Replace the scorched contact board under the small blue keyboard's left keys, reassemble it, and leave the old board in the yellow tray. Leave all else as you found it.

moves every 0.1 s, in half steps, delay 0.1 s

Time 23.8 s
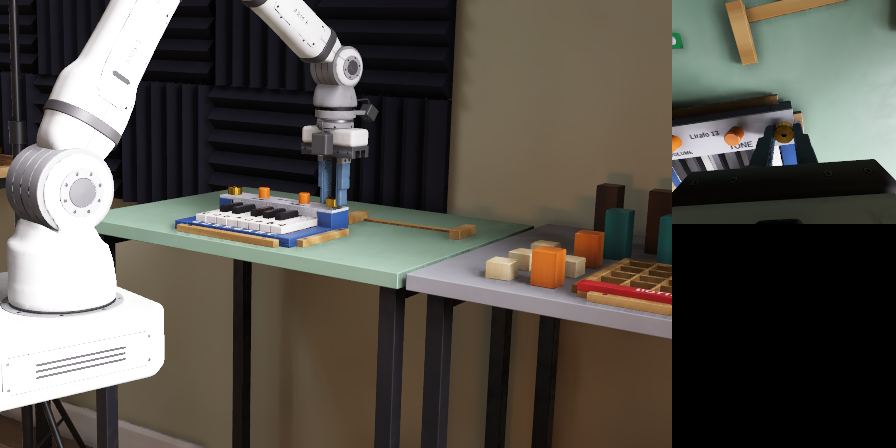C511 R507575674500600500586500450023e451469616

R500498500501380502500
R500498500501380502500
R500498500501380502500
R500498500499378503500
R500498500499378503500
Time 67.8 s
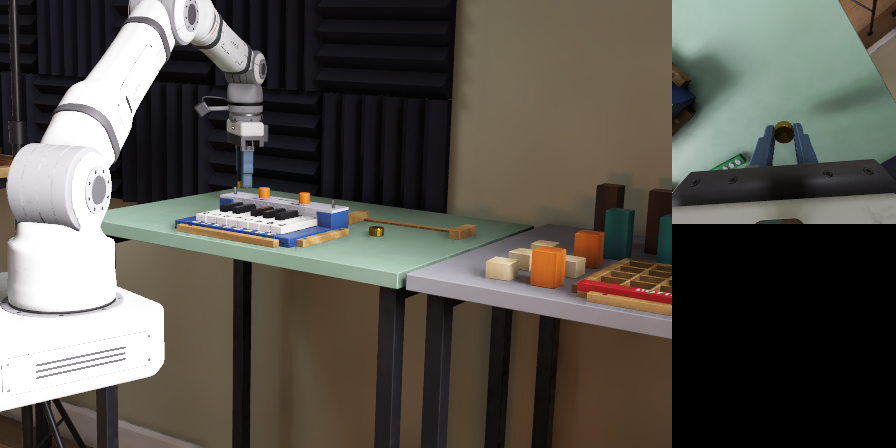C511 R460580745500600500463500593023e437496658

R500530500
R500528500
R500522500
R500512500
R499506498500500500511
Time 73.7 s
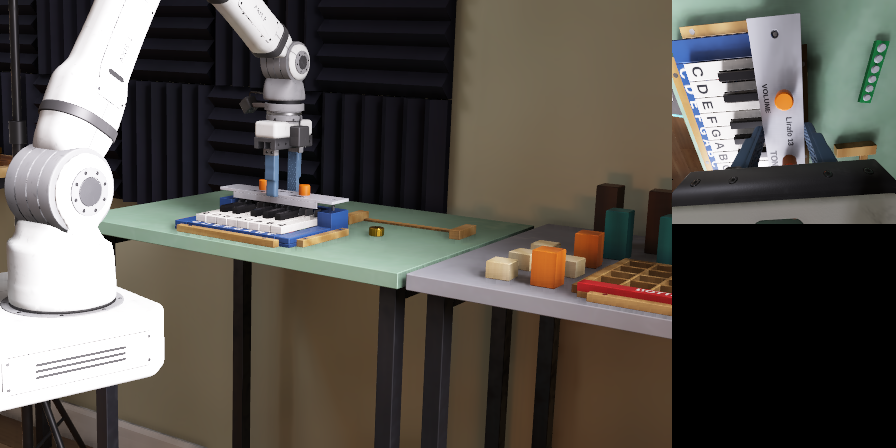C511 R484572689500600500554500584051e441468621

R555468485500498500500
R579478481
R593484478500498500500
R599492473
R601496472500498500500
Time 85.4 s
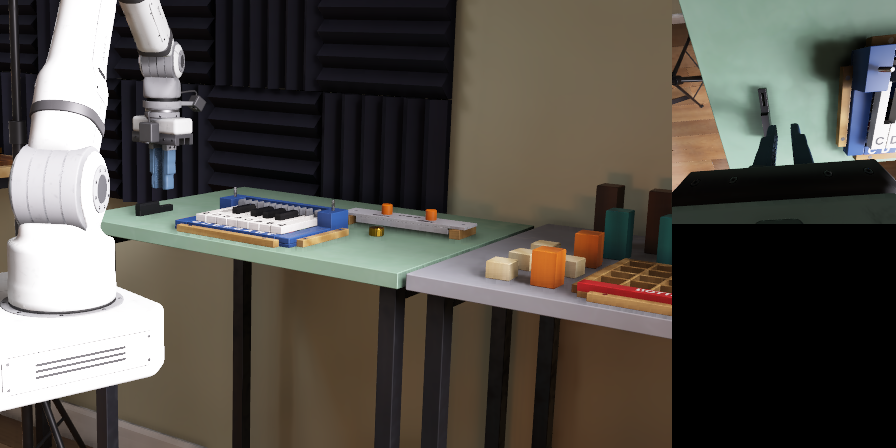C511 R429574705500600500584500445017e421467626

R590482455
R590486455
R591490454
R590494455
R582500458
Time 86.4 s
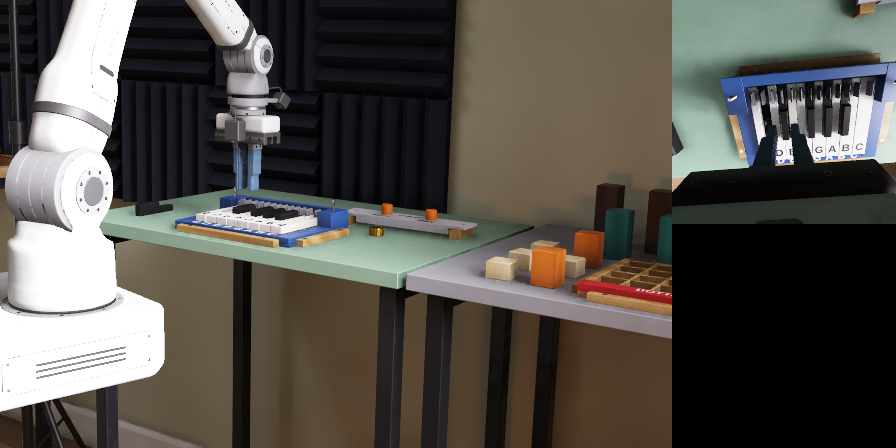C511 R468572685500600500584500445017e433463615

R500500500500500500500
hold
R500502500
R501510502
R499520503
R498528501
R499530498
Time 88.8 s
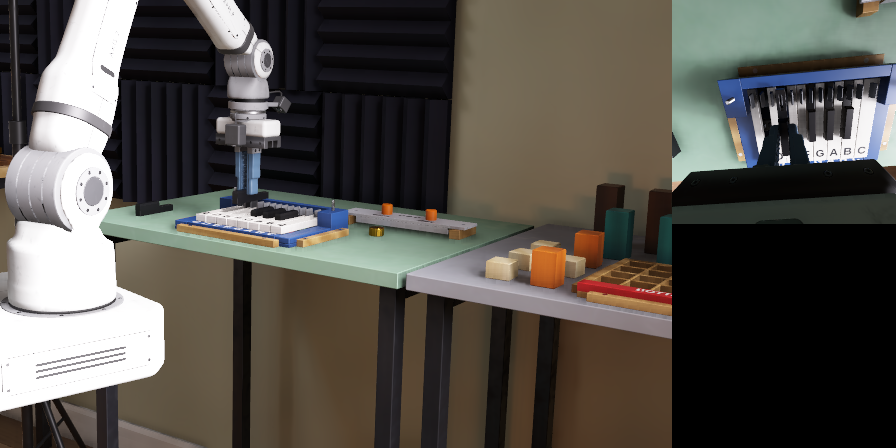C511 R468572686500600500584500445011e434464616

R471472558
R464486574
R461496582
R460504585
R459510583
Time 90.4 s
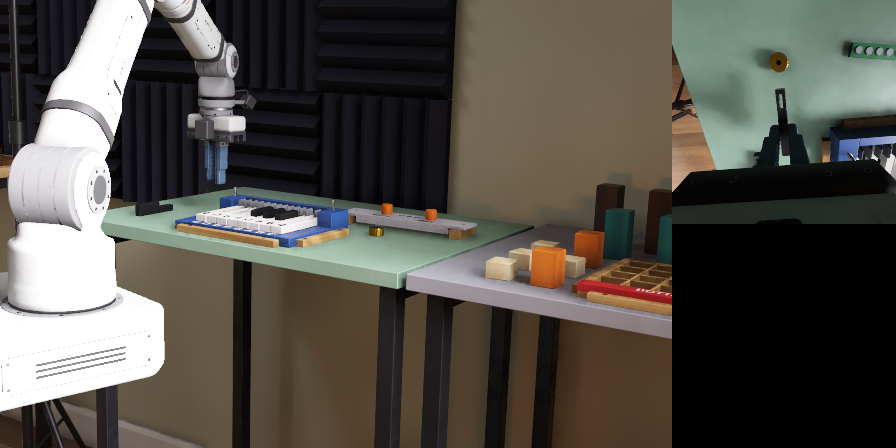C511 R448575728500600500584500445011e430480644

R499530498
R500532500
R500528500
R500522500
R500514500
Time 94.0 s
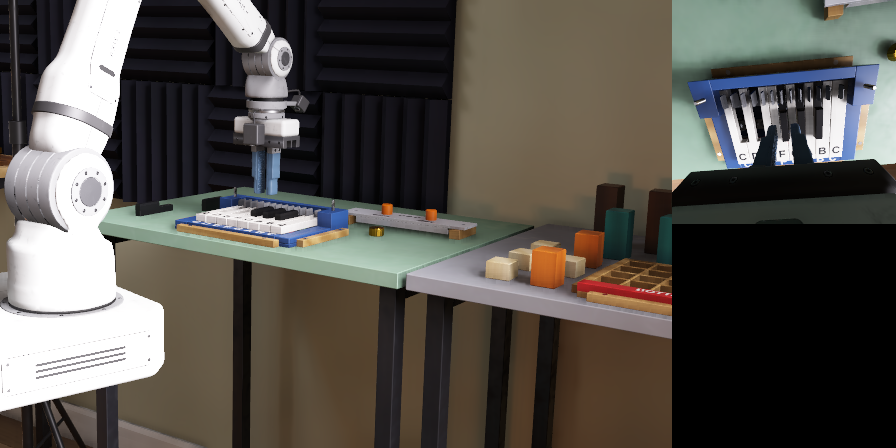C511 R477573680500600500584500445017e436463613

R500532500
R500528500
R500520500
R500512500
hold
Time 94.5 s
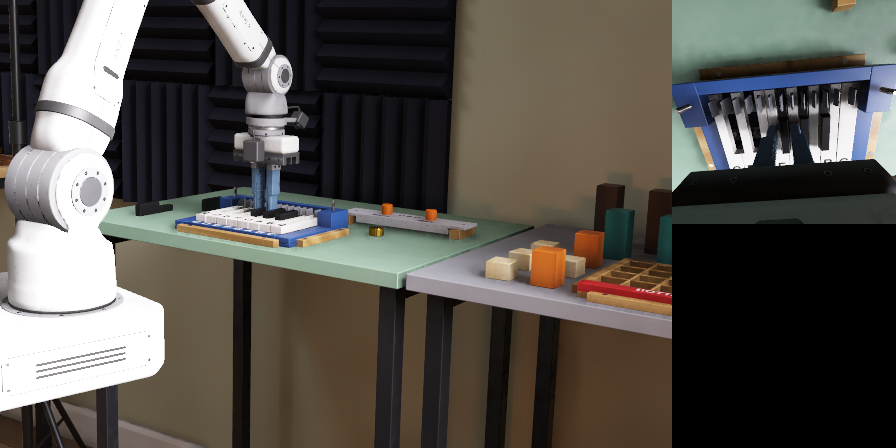C511 R477579680500600500584500445017e438465616

hold
R500500500500500500491
hold
hold
hold
hold
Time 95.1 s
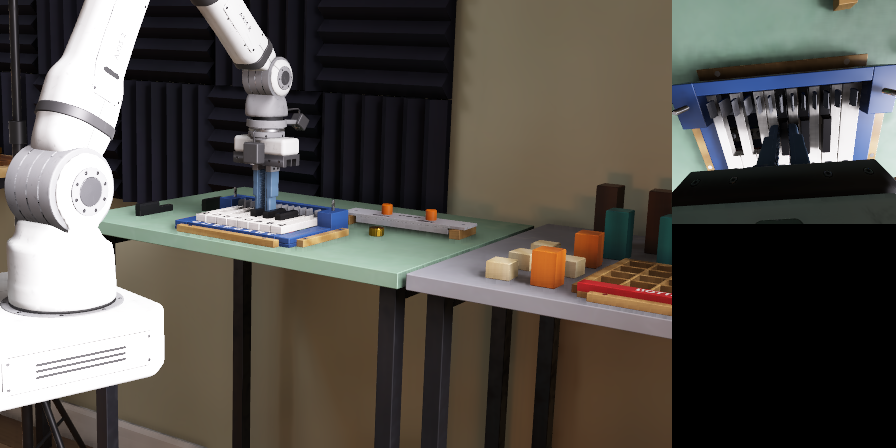C511 R477580680500600500584500445011e438465617

hold
R500490500
R500478500
R499462498
R501450497
R512446493
R527448482
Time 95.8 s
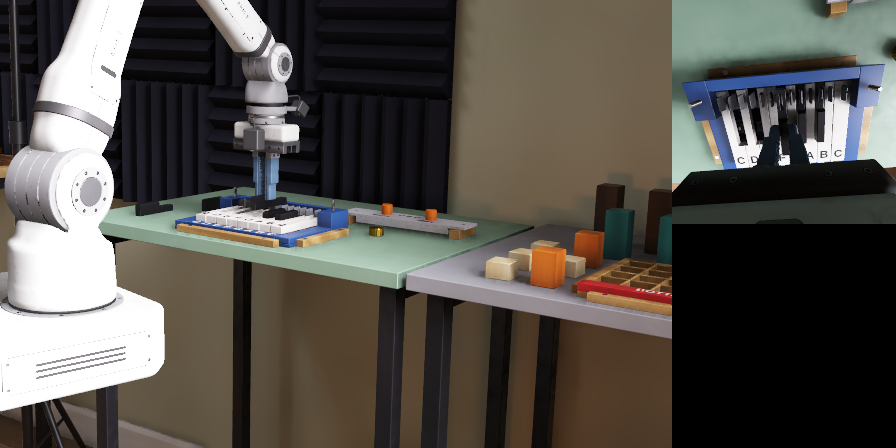C511 R477574680500600500584500445011e436463613

R549460468
R566472456
R576490450
R578500449
R576512448500500500500
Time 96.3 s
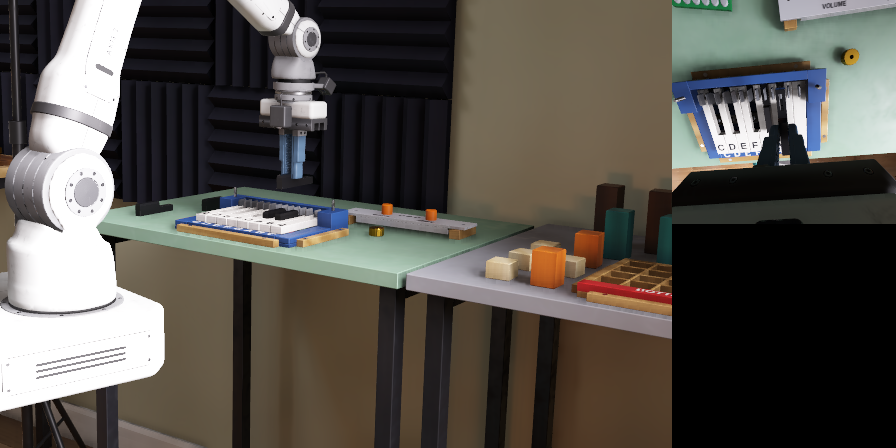C511 R491564671500600500584500445011e438462607

R575522451
R570532455
R563540460
R546540470
R527534482
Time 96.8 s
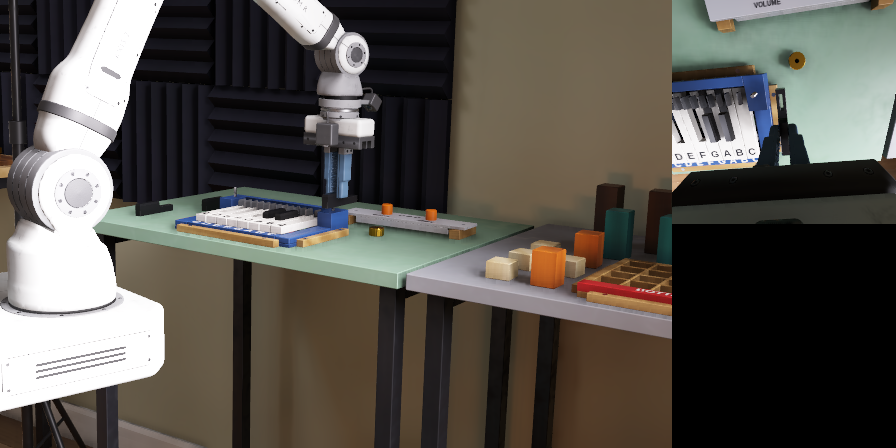C511 R510571658499600500584501445011e449465607

R511520491
hold
hold
hold
hold
R500510500
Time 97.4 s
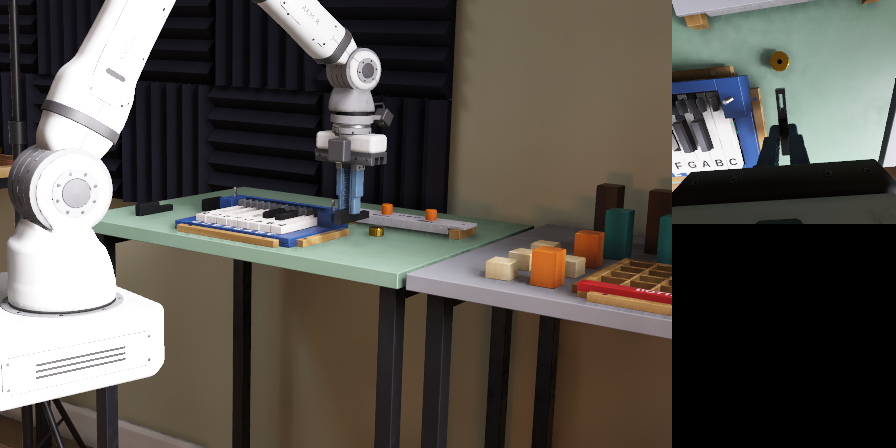C511 R514575655500600500584500445011e452466608

R500520500
R500530500
R500532500
R498528501
R500522500
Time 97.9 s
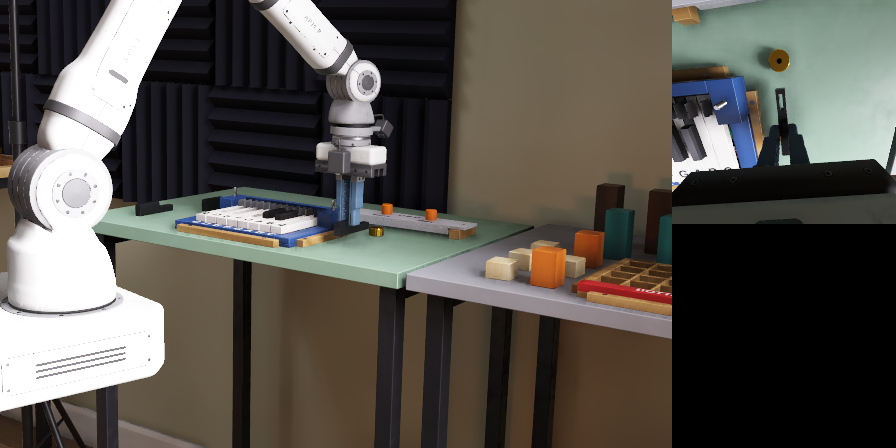C511 R514581655500600500584500445011e454468610

R499512498
R500506500500500500510
R500502500500500500506
hold
hold
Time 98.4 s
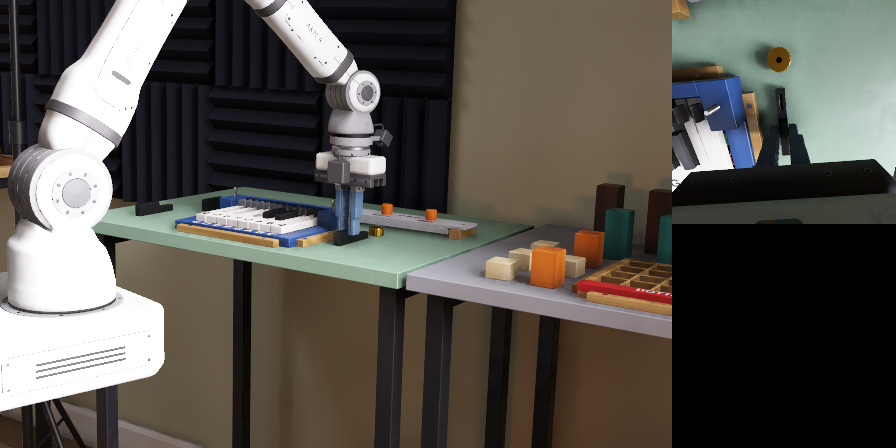C511 R514584655500600500584500445016e456469611

hold
hold
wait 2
R500494500
R500486500
R500478500
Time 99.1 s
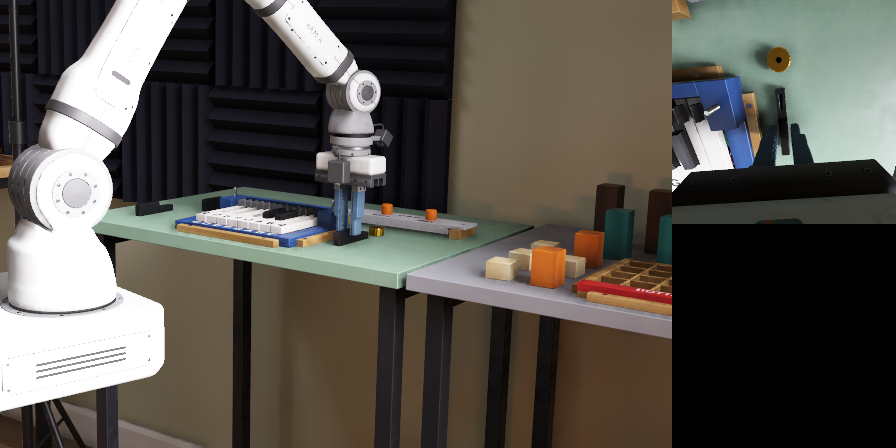C511 R514584655500600500584500445017e456469611

R496470502
R478466514
R455466528
R435472541
R424478550
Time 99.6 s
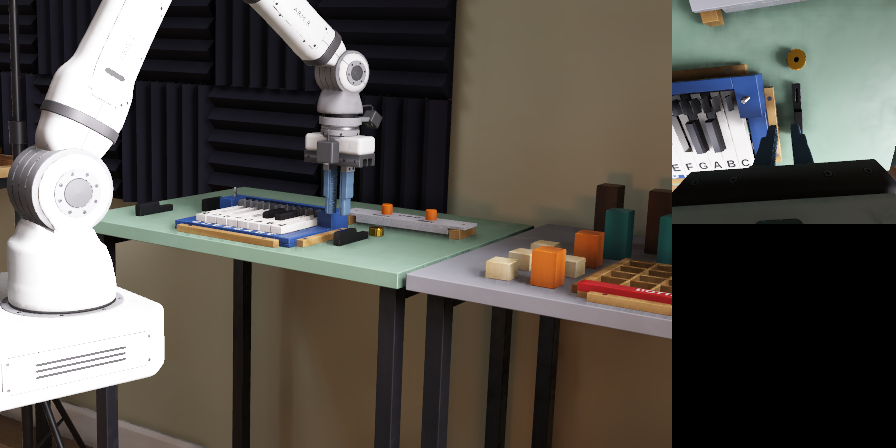C511 R508576660500600500584500445017e450466609

R416484553
R414486554
R414488554
R414492554
R414496554
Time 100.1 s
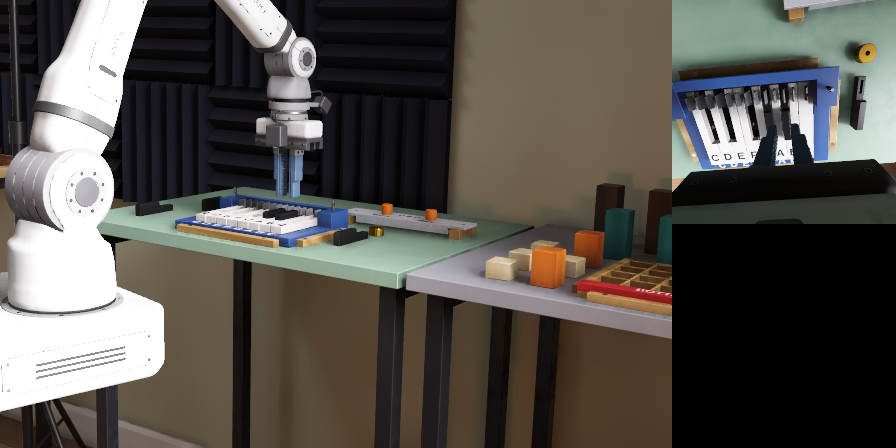C511 R487572673500600500584500445017e439463611

R416498553
R418502553
R424508550
R439512541
R458512529
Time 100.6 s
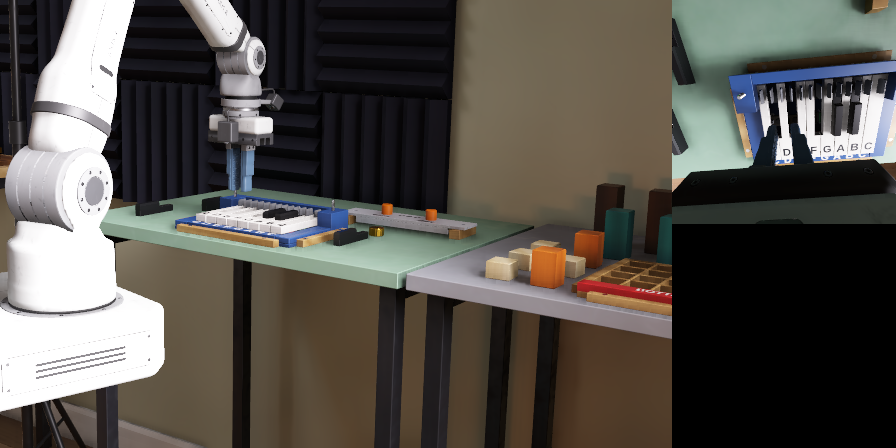C511 R463573688500600500584500445017e432463616

R478508514
hold
hold
hold
R500510500
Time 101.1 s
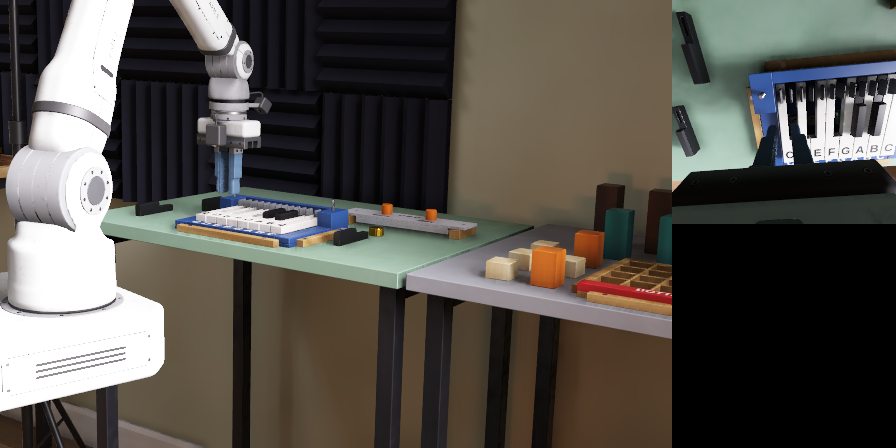C511 R459574691499600500584500445017e431464618

R500520500
R500530500499500498500
R500532500
R500528500
R499520498
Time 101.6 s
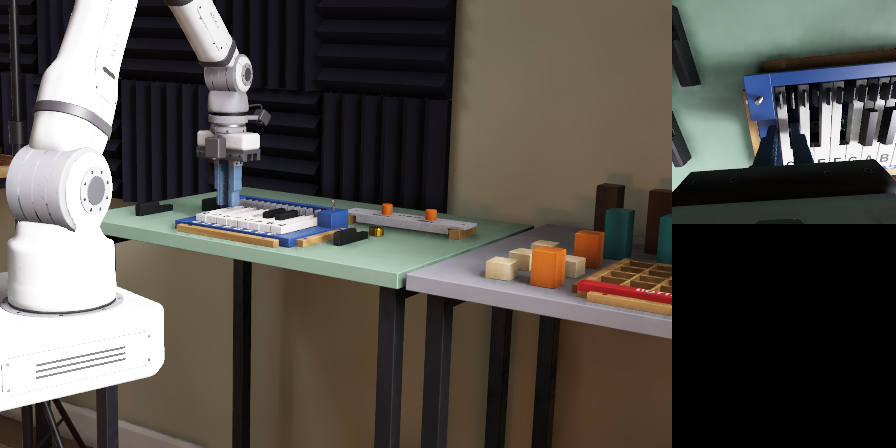C511 R459580691500600500584500445017e432466621

R500512500
R500506500
hold
hold
R500500500502500499491
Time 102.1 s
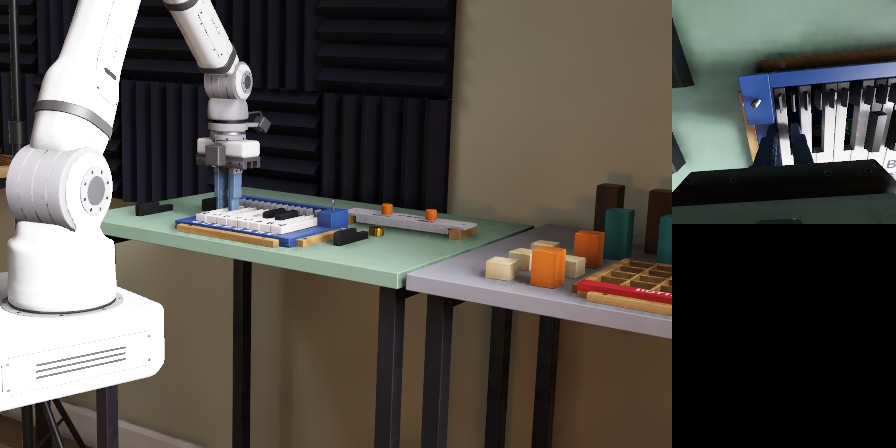C511 R459583691500600500584500445017e433466623

hold
hold
hold
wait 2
R500492500
R500482500
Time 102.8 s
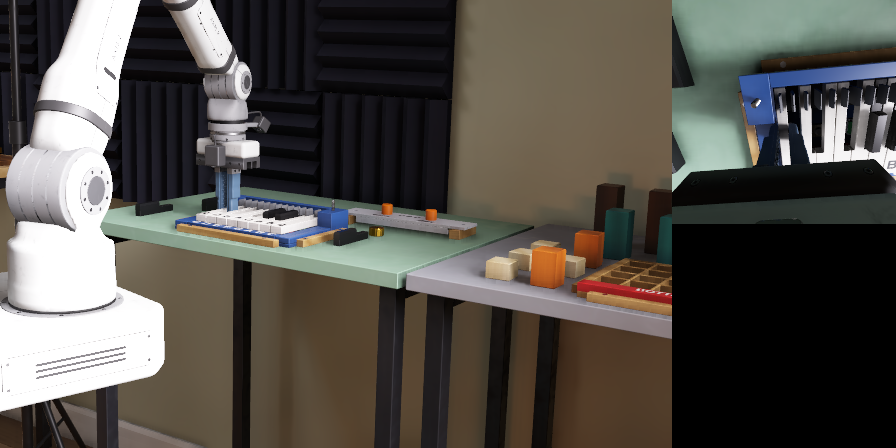C511 R459583691501600500584500445011e432466622

R500470500
R500462500
R500450500
R497446503
R486460523
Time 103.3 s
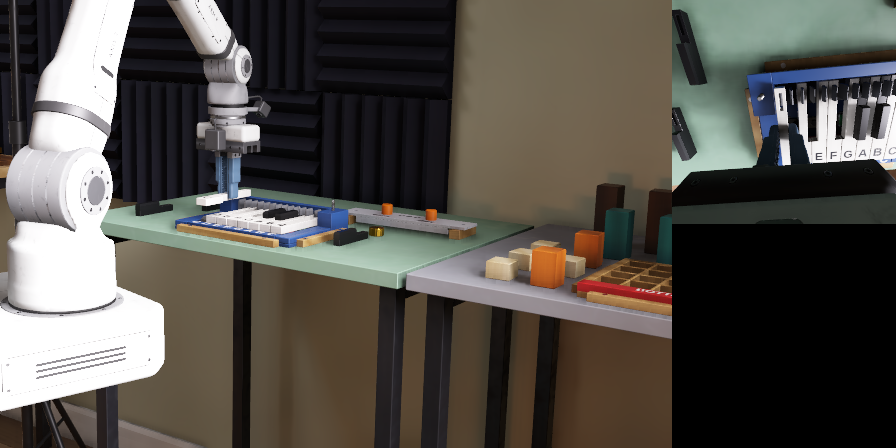C511 R459575691501600501584500445011e431464618

R472478547
R457498568
R451506580
R449516585
R449520583
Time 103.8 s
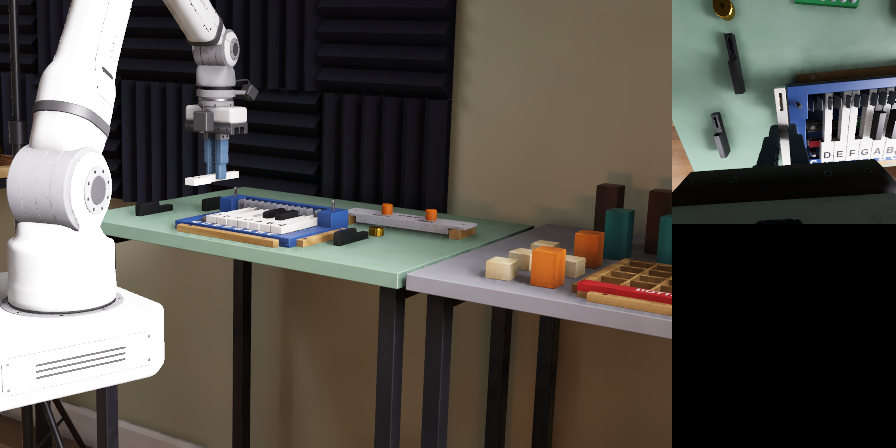C511 R451569704501600500584499445011e429467625

R450524580
R455526574
R466528558
R475524539
R486514519
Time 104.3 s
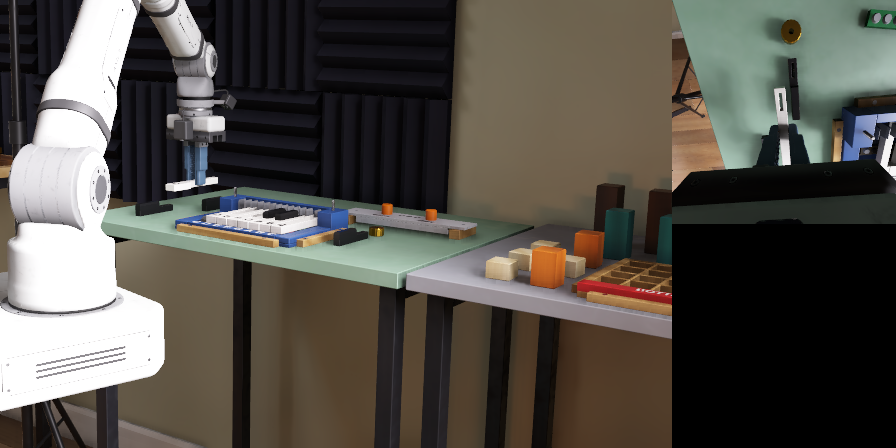C511 R439576724501600500584499445011e426477641

hold
hold
hold
R502510499
R502520499498500501500
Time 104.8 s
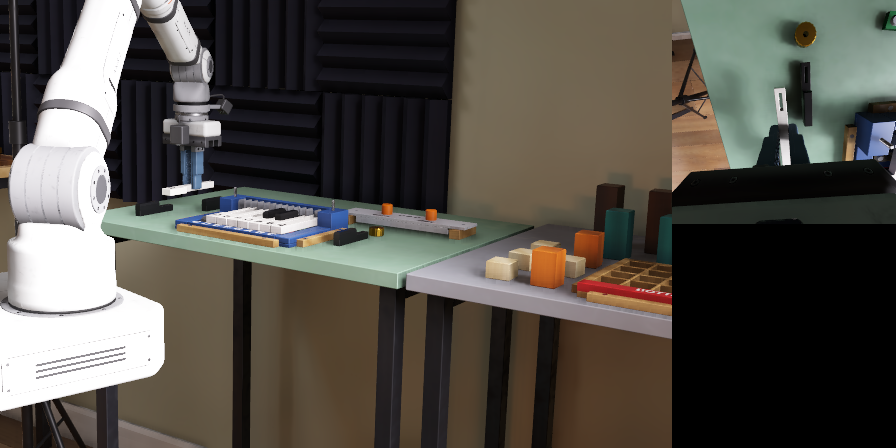C511 R437578727500600501584500445011e425478643

R500530500
R500532500
R499530498
R500522500
R500512500
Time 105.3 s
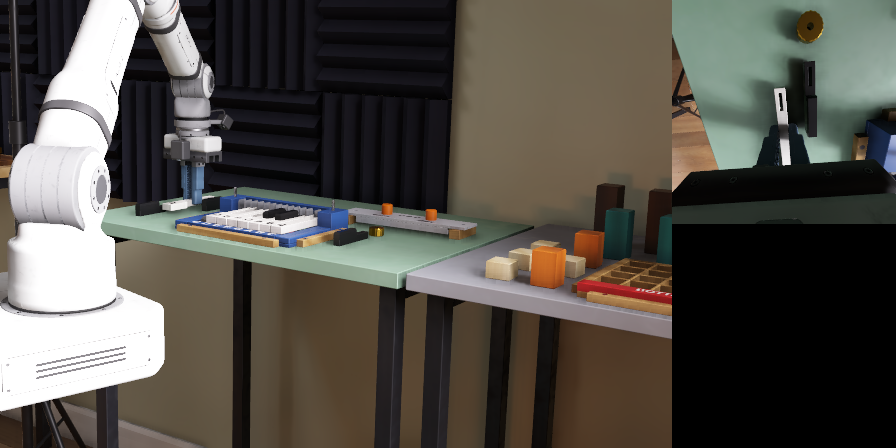C511 R437586726500600500584500445011e426481646

R500506500500500500510
R500502500500500500506
hold
hold
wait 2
R500492500
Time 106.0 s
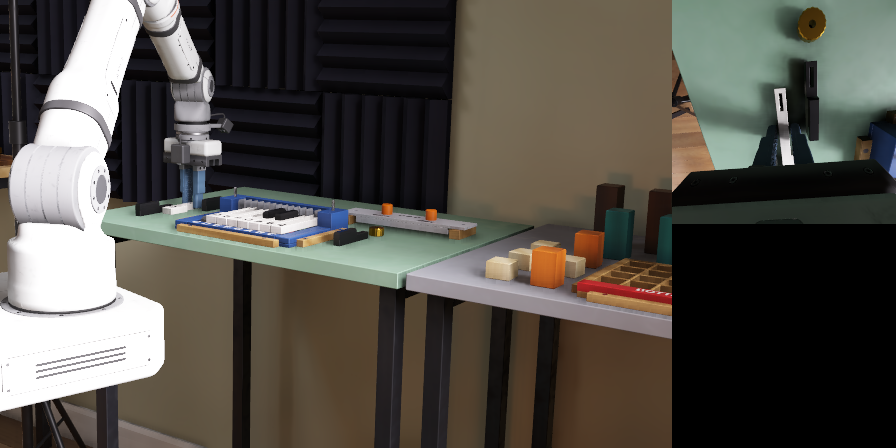C511 R437587727500600500584500445017e426482647

R500482500
R500468500
R501458497
R511452485
R523452466
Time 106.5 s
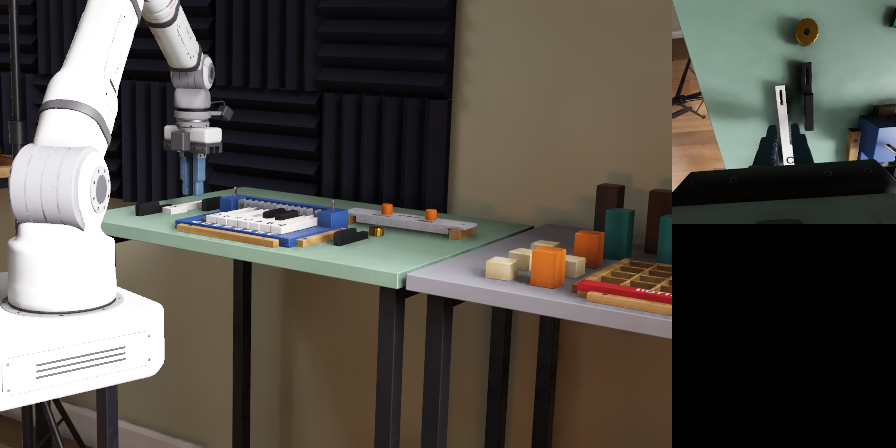C511 R437580726500600500584500445017e425479645

R536458447
R547466432
R552474423
R554480423
R556488422
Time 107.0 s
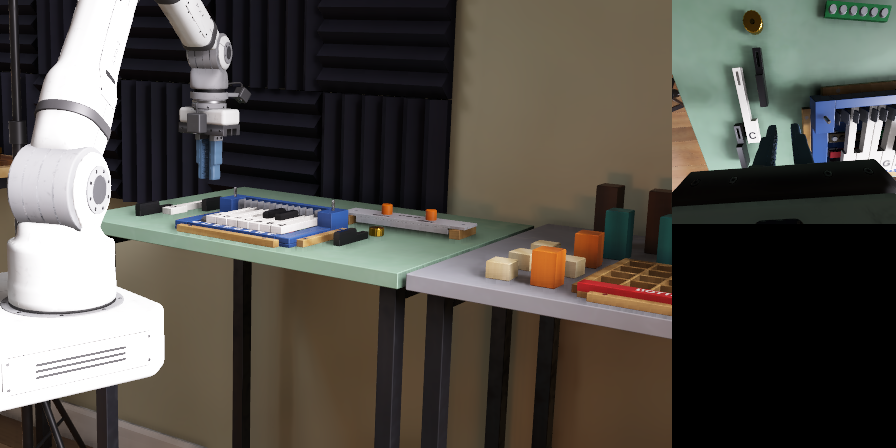C511 R449571710500600500584500445017e428470631

R556496422
R552506423
R548514429
R538520447500500500500
R526522465
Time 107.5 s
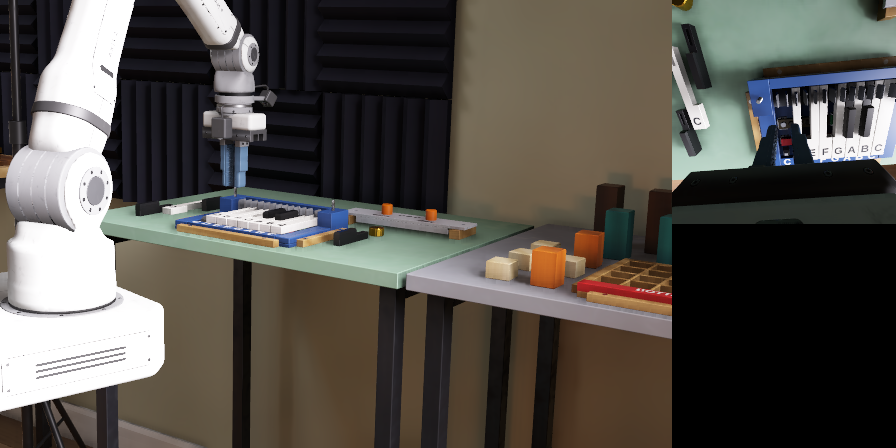C511 R463572690500600500584500445017e431464618

R512514482
R504504494
hold
hold
R498510501
R498522501
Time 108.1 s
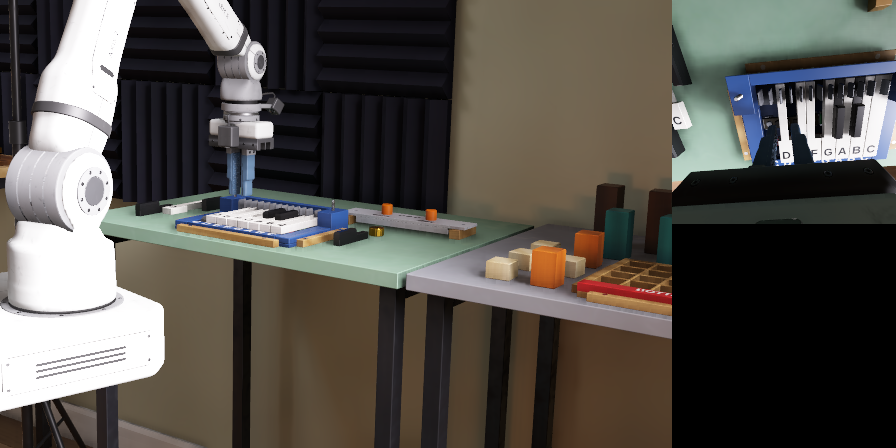C511 R465574687500600500584500445017e433464616

R498530501
R500532500
R500528500
R500520500
R500512500
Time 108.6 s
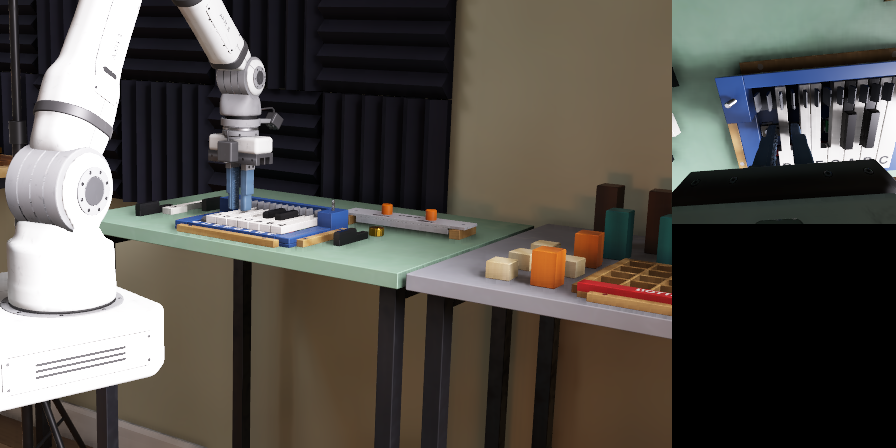C511 R465581687500600500584500445017e434466620

R500506500
hold
R500500500500500500491
hold
hold
hold
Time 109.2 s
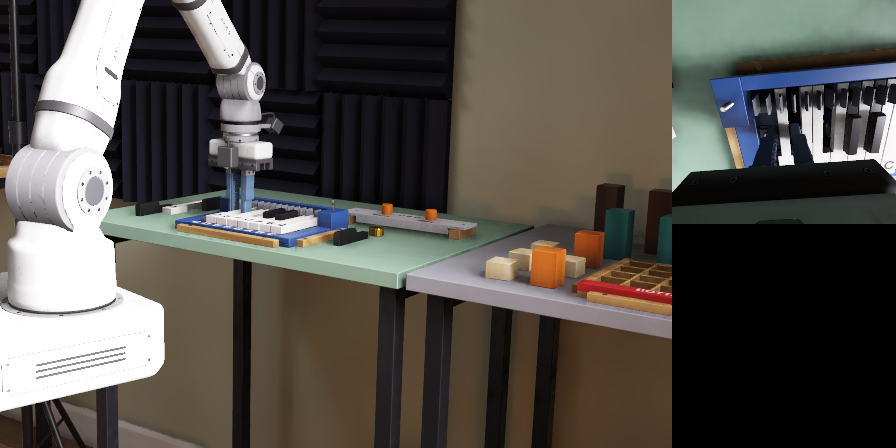C511 R465583687500600500584500445016e435466621

hold
hold
R500500500500500500497
R500500500500500500497
R500500500500500500504
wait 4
R500490500
R499478498
R499462498
R499450503
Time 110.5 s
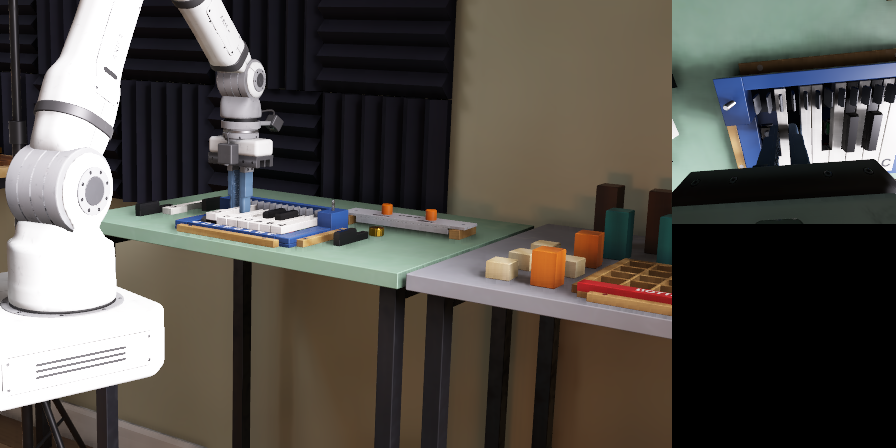C511 R465581687500600500584500445011e434465620

R500444515
R498448531
R497460558
R495474580
R496490591
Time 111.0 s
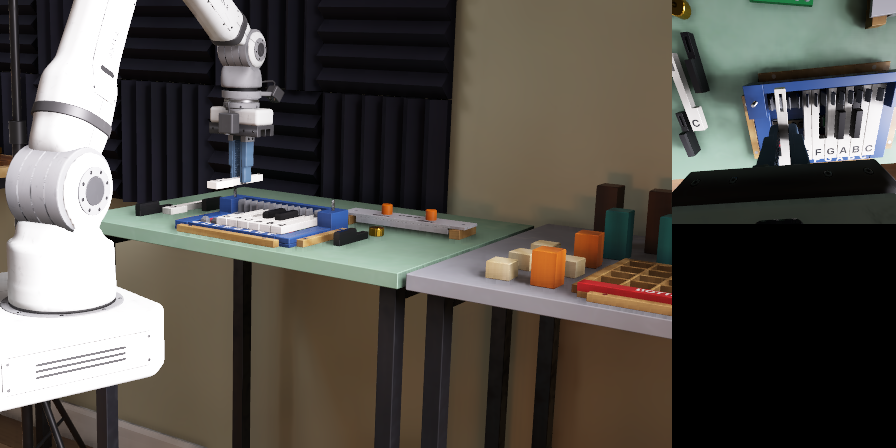C511 R465568694500600500584500445011e433465619

R494502594
R496512591
R495522589
R495532585
R495540574
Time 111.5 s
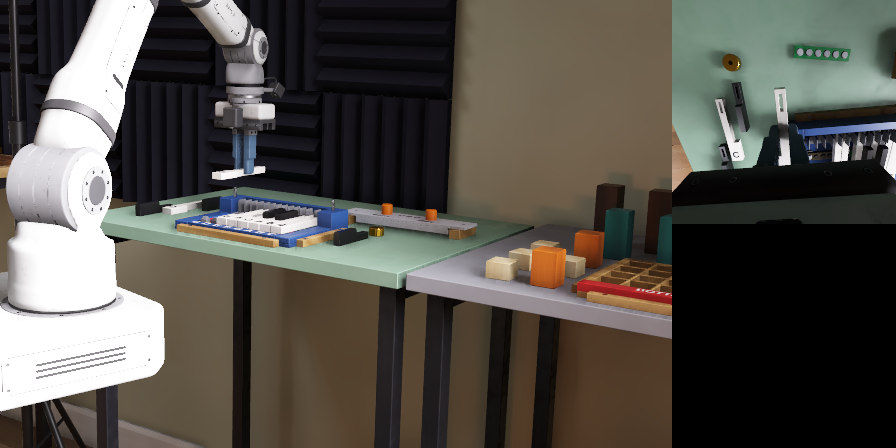C511 R463569718500600499584500445011e436475637

R497540554
R499534533
R500518515
R500506504
hold
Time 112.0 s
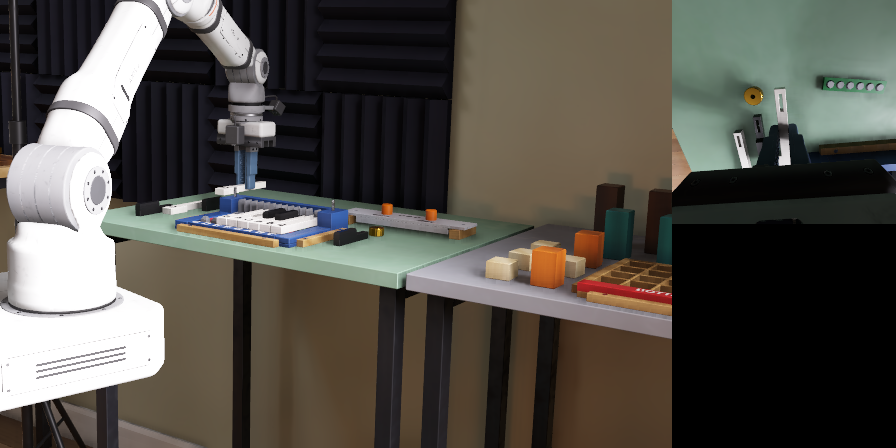C511 R463578731500600500584500445011e437485648

hold
R499510498
R499520498
R500530500
R500532500
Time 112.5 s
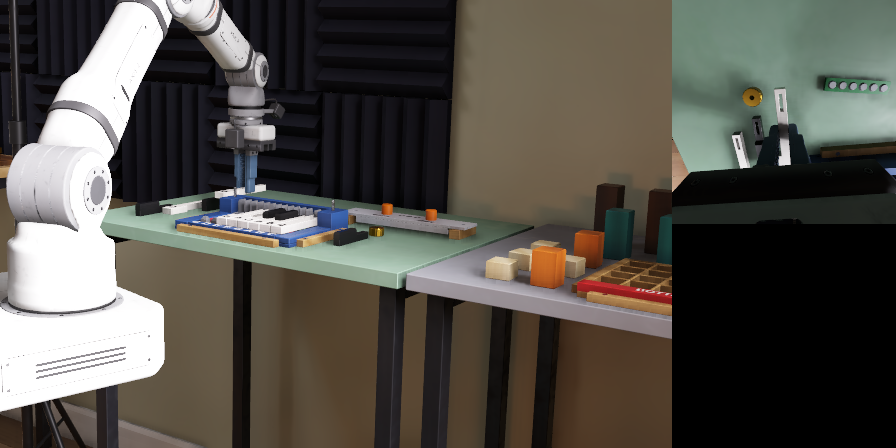C511 R462580731500600500584500445011e437486649

R500528500
R500520500
R500512500
R500508500500500500510
R499502498500500500506
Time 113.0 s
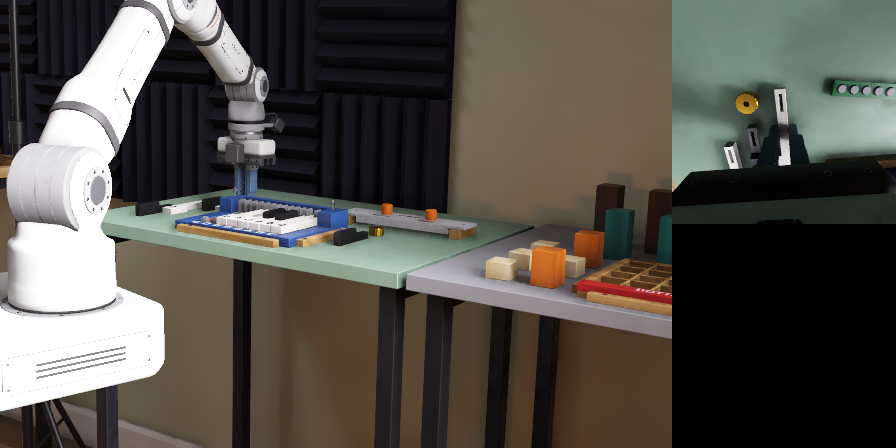C511 R462587731500600500584500445011e438488651

hold
R500500500
hold
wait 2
R500494500
R500486500
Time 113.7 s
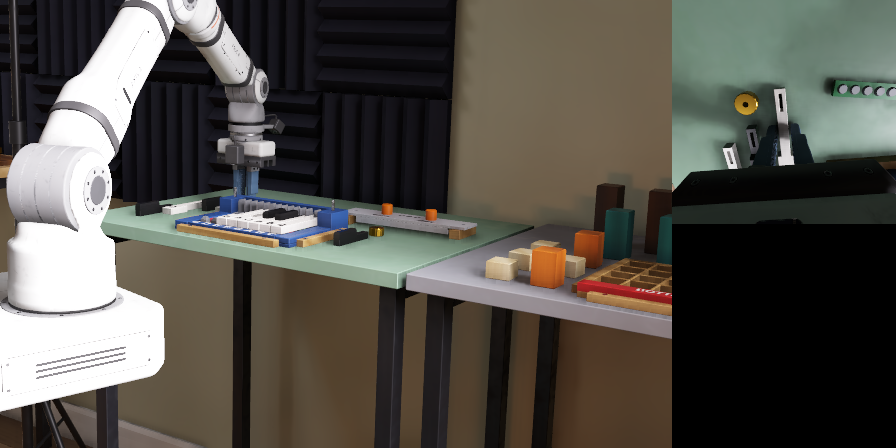C511 R462587731500600500584500445017e438488651

R499476498
R498468496500502500535
R499456487500510500500
R499448472500522500500
R498448449499540498500
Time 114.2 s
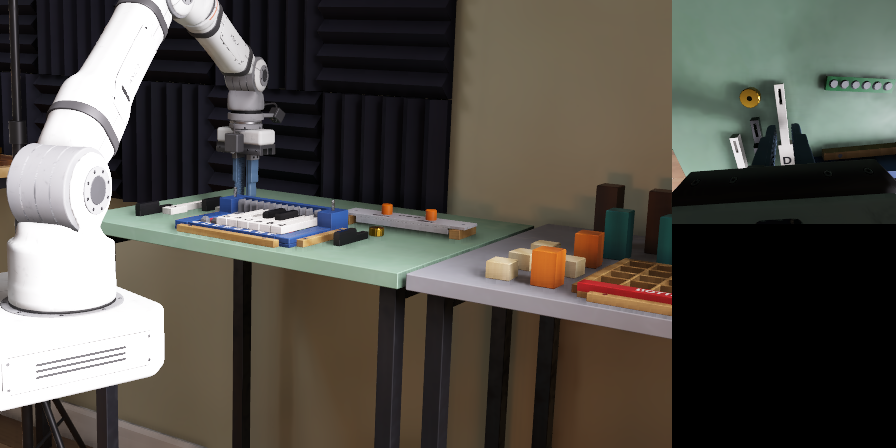C511 R462580730500600500582500443023e437485648

R497454432499552498500
R496464424500558500500
R497472421500562500500
R497480421500564500500
R496484419500564500500
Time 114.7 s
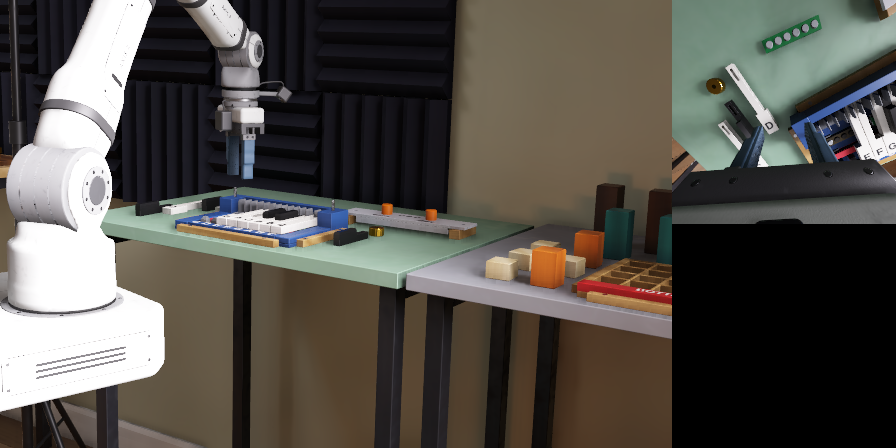C511 R462569712500600500547500412052e434472632

R496490419498564501500
R496494419498564501500
R496500419499564498500
R496506419499564498500
R495514422498560501500
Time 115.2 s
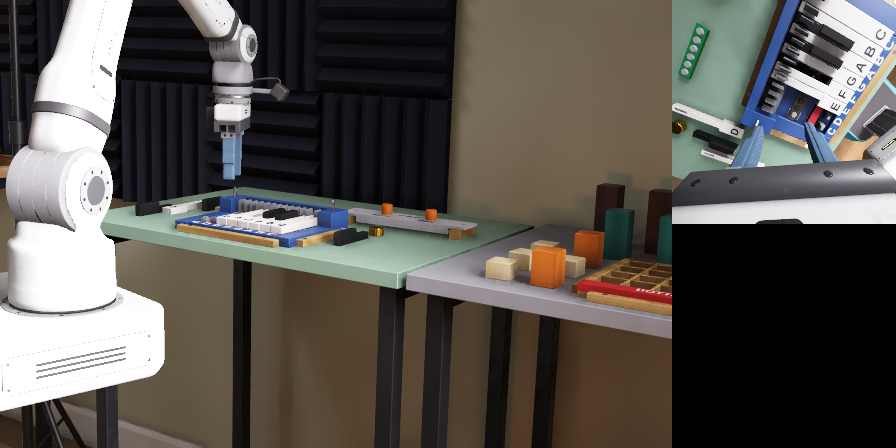C511 R461567691500600500489500401052e430463615

R496524430498556501500
R497528447500544500500
R498528464500528500500
R499518483
R500506496500504500500
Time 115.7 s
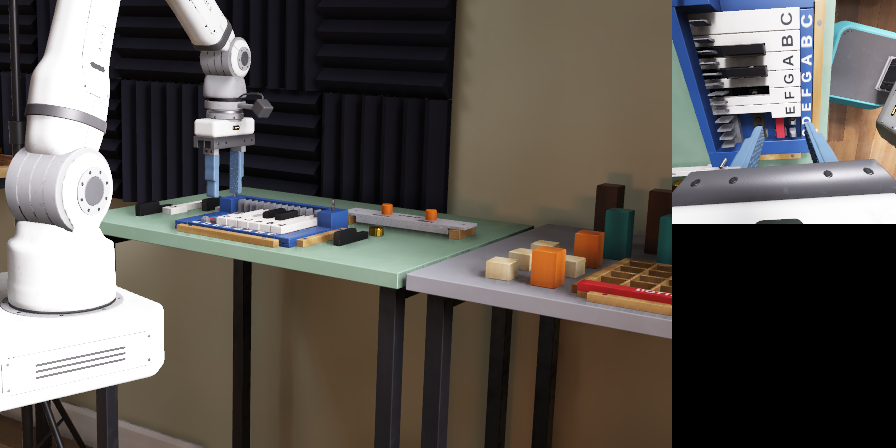C511 R460573674500600500447500415052e428460606

hold
hold
R500510500
R500520500
R501528502
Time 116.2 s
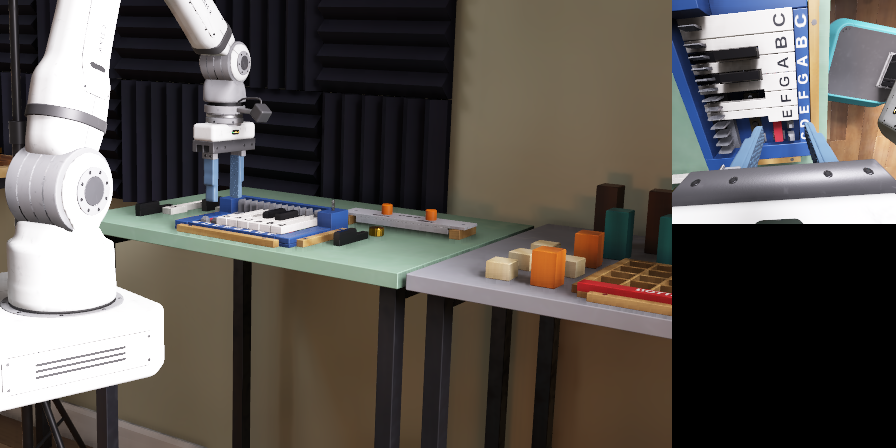C511 R460575674500600500445500416052e428460606

R500532500
R500528500
R500520500
R500512500
R500506500
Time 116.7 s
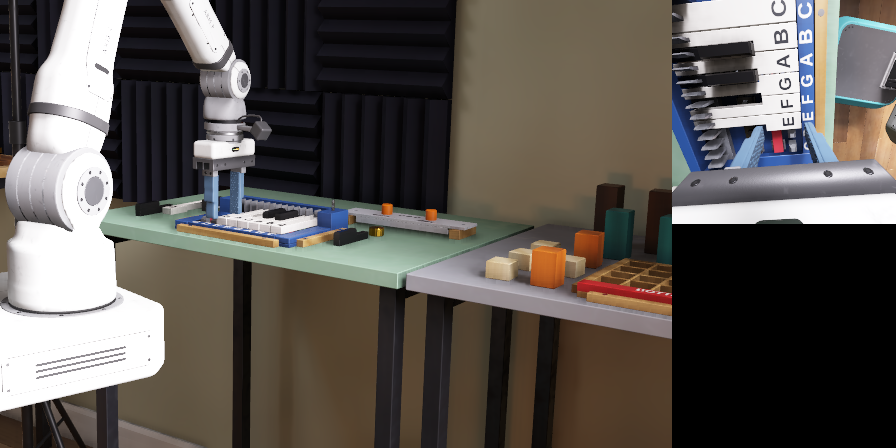C511 R460582674500600500445500416052e430461611

hold
hold
R500500500499500498485
hold
R500500500500500500500
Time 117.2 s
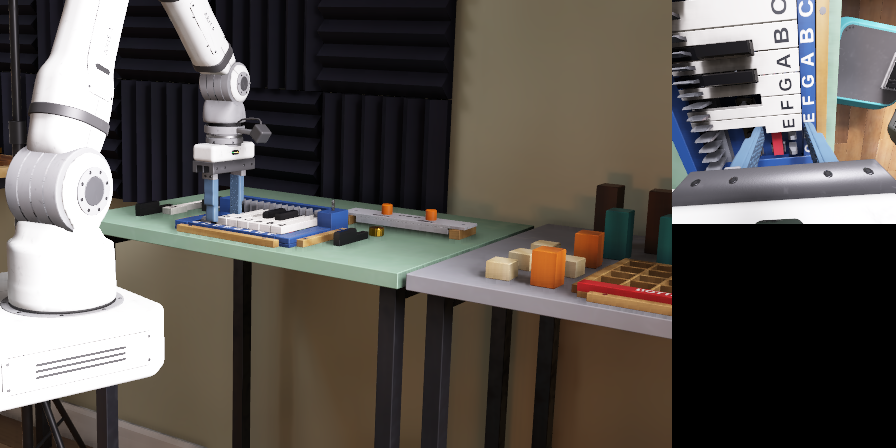C511 R460583674500600500445500416050e431462611

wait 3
R500500500500500500493
hold
hold
R500488500
R500476500
R500460500
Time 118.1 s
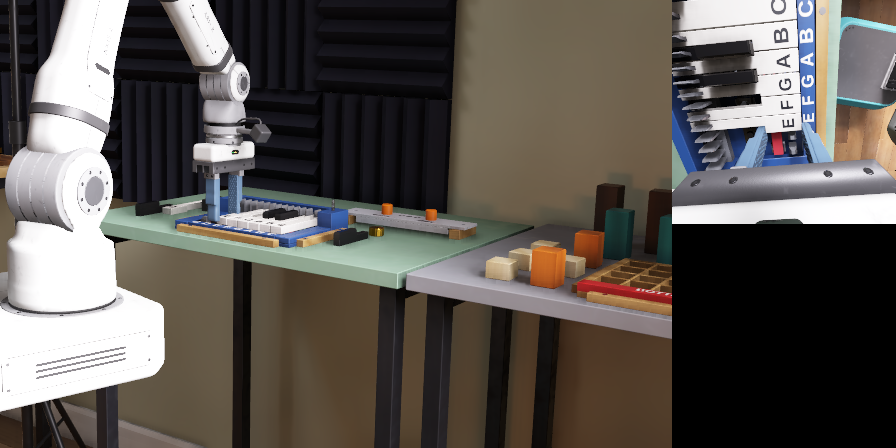C511 R460582674500600500445500416044e430461611

R498450501
R484450509
R467458520
R448474535
R434486544
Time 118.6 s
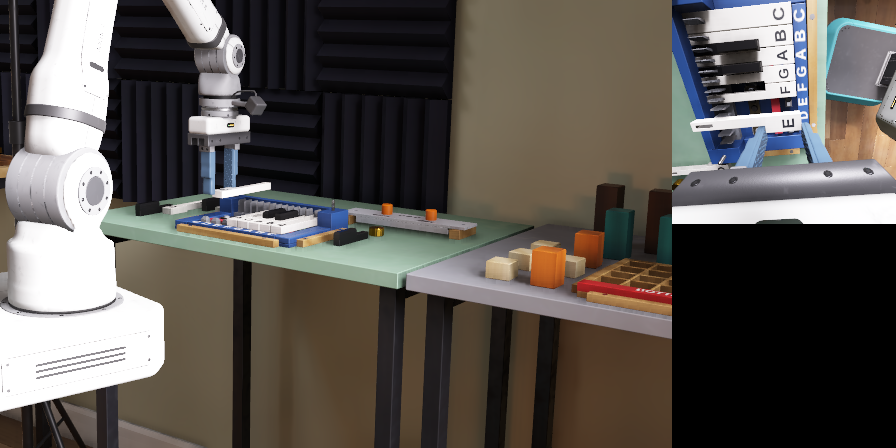C511 R457571675500600500445500416044e426459605

R427498549
R425504549
R427512549
R427516549
R430522545
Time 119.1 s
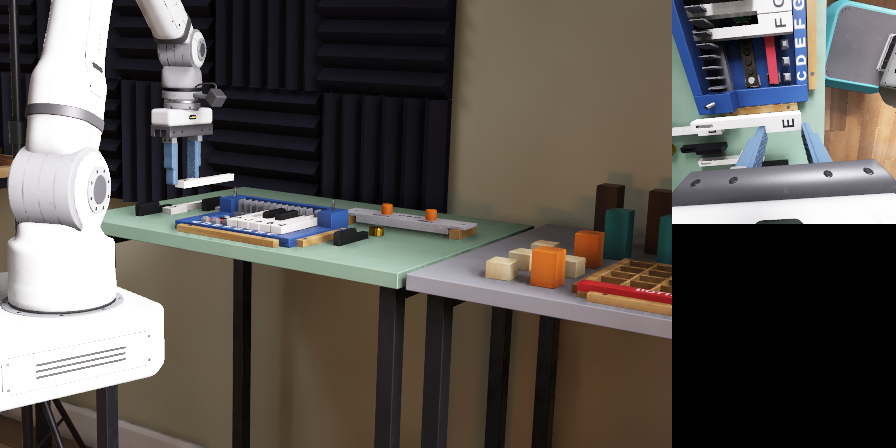C511 R437570689500600500445500416044e422461612

R437528540
R452532531
R470526522
R484516509
hold
